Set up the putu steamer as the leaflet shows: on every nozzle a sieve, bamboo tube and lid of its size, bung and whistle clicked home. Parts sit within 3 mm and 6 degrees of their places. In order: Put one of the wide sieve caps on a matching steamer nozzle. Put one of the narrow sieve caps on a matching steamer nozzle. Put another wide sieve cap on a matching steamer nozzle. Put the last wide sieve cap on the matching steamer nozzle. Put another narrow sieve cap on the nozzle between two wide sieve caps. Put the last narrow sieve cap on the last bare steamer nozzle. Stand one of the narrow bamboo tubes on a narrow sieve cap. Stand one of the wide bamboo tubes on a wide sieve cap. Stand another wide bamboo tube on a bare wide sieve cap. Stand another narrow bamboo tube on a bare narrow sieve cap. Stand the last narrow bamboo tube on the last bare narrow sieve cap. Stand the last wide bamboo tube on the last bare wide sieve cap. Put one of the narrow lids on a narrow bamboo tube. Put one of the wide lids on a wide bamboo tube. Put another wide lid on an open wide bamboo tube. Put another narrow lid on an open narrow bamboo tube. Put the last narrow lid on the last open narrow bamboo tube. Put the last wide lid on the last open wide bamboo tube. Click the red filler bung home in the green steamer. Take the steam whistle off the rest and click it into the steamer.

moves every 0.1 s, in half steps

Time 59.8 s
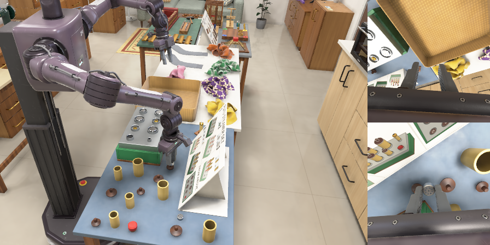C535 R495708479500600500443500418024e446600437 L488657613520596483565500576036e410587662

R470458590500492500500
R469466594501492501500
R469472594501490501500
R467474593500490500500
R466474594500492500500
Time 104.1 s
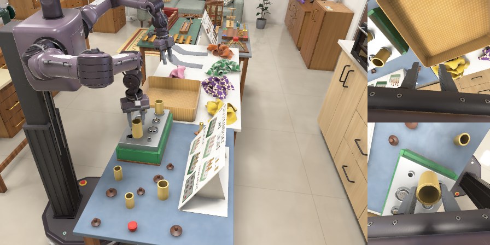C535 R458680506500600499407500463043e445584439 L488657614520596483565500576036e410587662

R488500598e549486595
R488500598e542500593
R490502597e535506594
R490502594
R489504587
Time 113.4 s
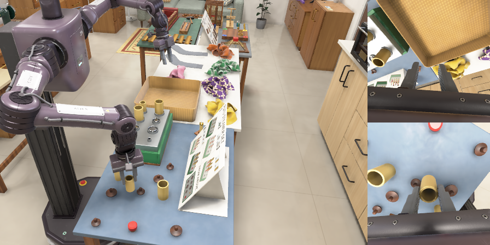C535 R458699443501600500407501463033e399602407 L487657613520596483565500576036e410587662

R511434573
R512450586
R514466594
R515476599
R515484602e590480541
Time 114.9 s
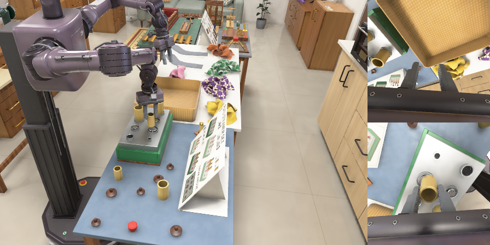C535 R472683523500600500407500463033e453585455 L488657614520596483565500576036e410587662

R515494596e527506594
R512502586
R510510571
R507518547
R501520523
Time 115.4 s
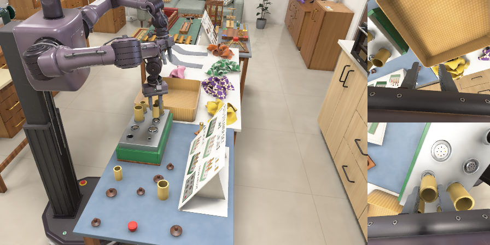C535 R475686543500600500407500463033e458588475 L488657614520596483565500576036e410587662

R500512506
R499504499
hold
hold
hold
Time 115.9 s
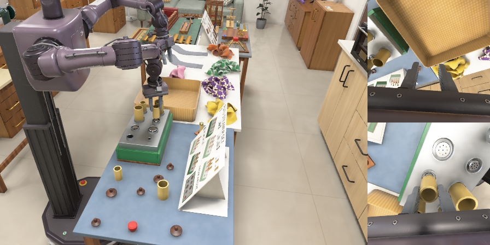C535 R476687544500600500407500463033e459589477 L488657614520596483565500576036e410587662

hold
R497498497
R496498496
hold
hold
hold
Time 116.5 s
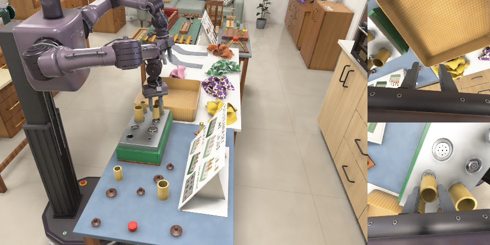C535 R475687543500600500407500463033e459589476 L488657614520596483565500576036e410587662

R497510497
R499522496
R499524496
R499520499
R499516499
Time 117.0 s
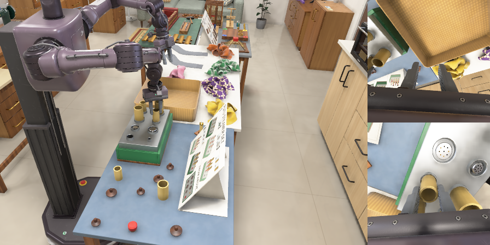C535 R475692543500600500407500463033e459592477 L488657614520596483565500576036e410587662

R497512497
R497510497
R497506497
R497502500
hold
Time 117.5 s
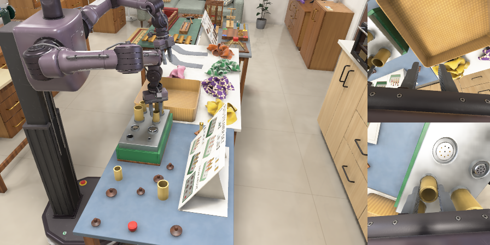C535 R475694543500600500407500463033e459594477 L488657614520596483565500576036e410587662

hold
R497498497
R497498497500500500511
hold
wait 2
R499496499
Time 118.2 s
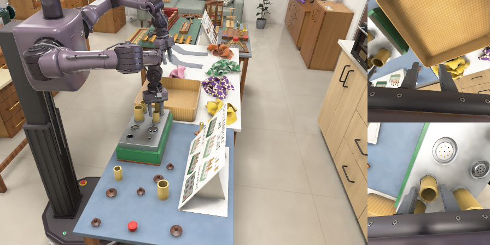C535 R475694543500600500407500463044e459594477 L488657614520596483565500576036e410587662

R497476497
R496454496500500500504e496470496
R491436484
R484430469e488446471
R471450446e483448451
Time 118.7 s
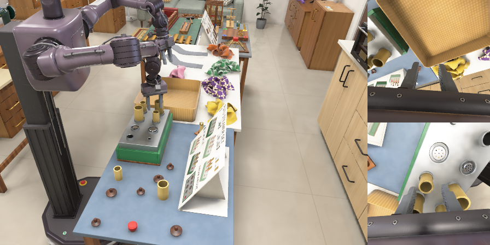C535 R474681540500600500407500463048e457584473 L488657614520596483565500576036e410587662

R461482425e483474435
R454512412e482498422
R452532409e481512424
R453542411e478518424
R452548412e475534423
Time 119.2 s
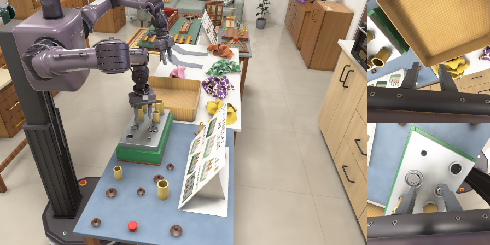C535 R462685517500600500407500463048e452583452 L488657613520596483565500576036e410587662

R453550413e470540420
R453550411e463534428
R453548411
R453548413e444538421
R453550413e431554419
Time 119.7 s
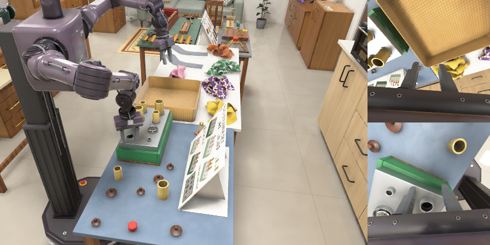C535 R450699494500600500407500463048e440593430 L488657614520596483565500576036e410587662

R454550415e416560420
R460546421e414552432
R463542431e418540447
R475534453
R485524471
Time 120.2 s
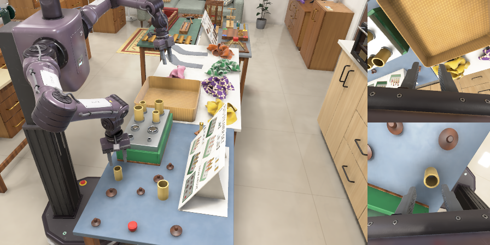C535 R440711474500600500407500463048e418605413 L488657613520596483565500576036e410587662

R492512485
hold
R499500501
hold
R497502500
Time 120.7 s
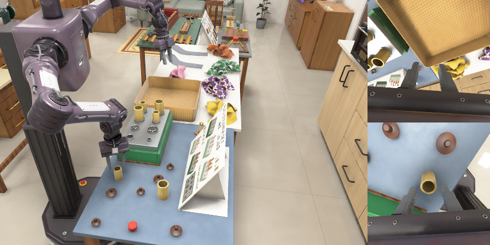C535 R439713473500600500407500463048e416606412 L488657613520596483565500576036e410587662

R499514499
R499528499
R499530499
R499526499
R499516501
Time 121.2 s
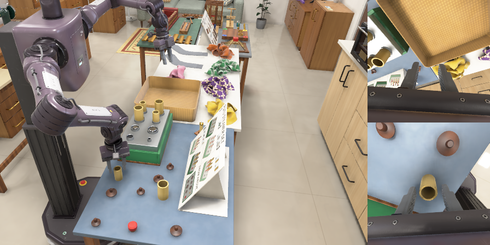C535 R439719472500600500407500463048e418608414 L488657613520596483565500576036e410587662

R499508501
hold
hold
R499500499500502500483
hold
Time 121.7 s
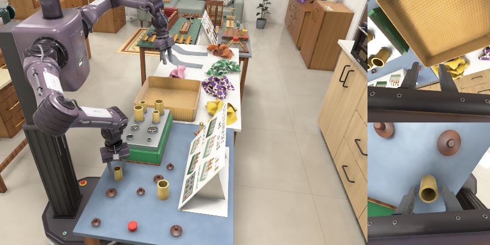C535 R439721472500600500407500464048e419609414 L488657613520596483565500576036e410587662

hold
hold
hold
R497498500
R497494500501498499490
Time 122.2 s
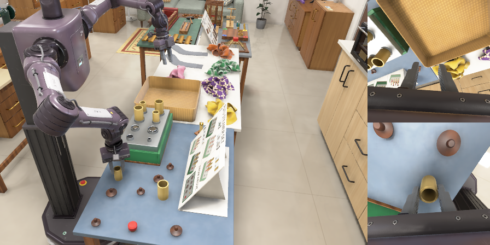C535 R439721472500600500407499464034e419609414 L488657613520596483565500576036e410587662

R499476501501500499490
R500452503500500500500
R499426511
R503408524
R507406542e536466516
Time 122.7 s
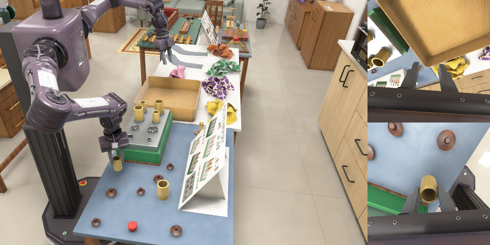C535 R440705475500600501407500463033e416604412 L488657613520596483565500576036e410587662

R512414559
R515428577
R518444590e598458571
R518458599e599452591
R521468602e590446608
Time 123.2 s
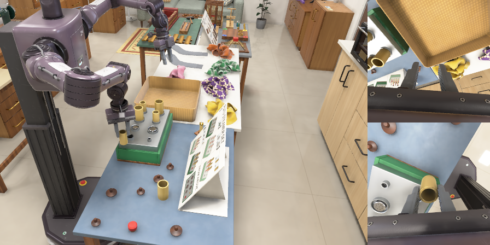C535 R445687497500600500407500463033e438593428 L488657613520597483565500576036e410587662

R520476605e576460607
R519482603e560466607
R517492595e545470602
R516500579e531484587
R511512555
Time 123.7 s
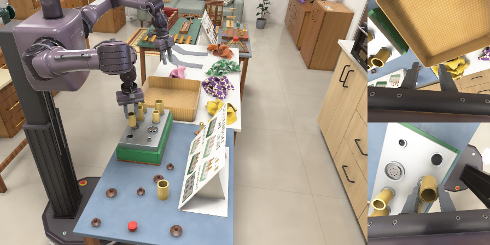C535 R450684524500600499407500463033e454584457 L488657614520596483565500576036e410587662

R505518530
R501514510
hold
hold
R497498497
